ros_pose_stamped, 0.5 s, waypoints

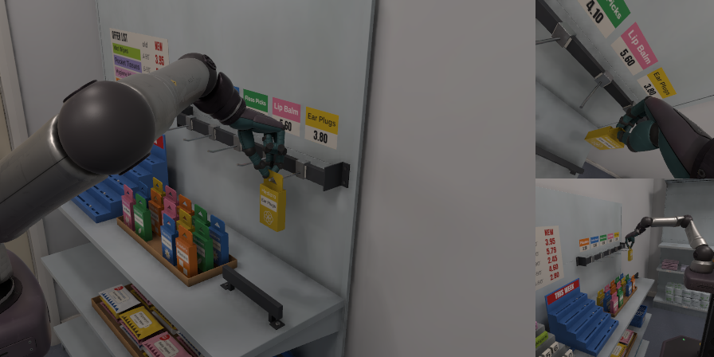R 585 -62 291, 8 -27 -96, 100 -2 9, 0, tips 15 41 124, 23 54 126, 6 55 125, -10 43 56, -22 41 51. Base. Camera -1 -759 642, 60 71 -37, 77 -64 1
pose: {position: {x: 0.5853, y: -0.0617, z: 0.2914}, orientation: {x: 0.712, y: 0.688, z: -0.063, w: 0.127}}
gripper: {position: 0.0000}
thumb: {thumb_x: 0.0150, thumb_y: 0.0410, thumb_z: 0.1240}
index: {index_x: 0.0234, index_y: 0.0535, index_z: 0.1256}
middle: {middle_x: 0.0063, middle_y: 0.0545, middle_z: 0.1253}
ring: {ring_x: -0.0099, ring_y: 0.0430, ring_z: 0.0559}
little: {little_x: -0.0217, little_y: 0.0410, little_z: 0.0509}
base: {forward: 0.0000, left: 0.0000, turn_left: 0.000}

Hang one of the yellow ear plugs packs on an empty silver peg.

pose: {position: {x: 0.6191, y: -0.0625, z: 0.2872}, orientation: {x: 0.712, y: 0.688, z: -0.063, w: 0.127}}
gripper: {position: 0.0001}
thumb: {thumb_x: 0.0155, thumb_y: 0.0465, thumb_z: 0.1225}
index: {index_x: 0.0229, index_y: 0.0500, index_z: 0.1241}
middle: {middle_x: 0.0063, middle_y: 0.0520, middle_z: 0.1238}
ring: {ring_x: -0.0100, ring_y: 0.0433, ring_z: 0.0557}
little: {little_x: -0.0215, little_y: 0.0415, little_z: 0.0509}
